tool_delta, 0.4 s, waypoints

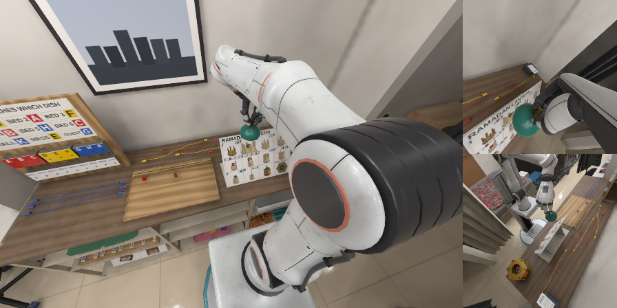R 93 411 566, 1 100 1, 82 -2 57, 5, tips 21 50 176, 34 79 178, 8 74 177, -15 61 79, -31 60 72. Base. Head -15 48. Camera 1596, 0 74 67, 100 0 0

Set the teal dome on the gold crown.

R448612509498499501495t501518494i497489495m500493497r500501500l501499500 B500500500 E500500
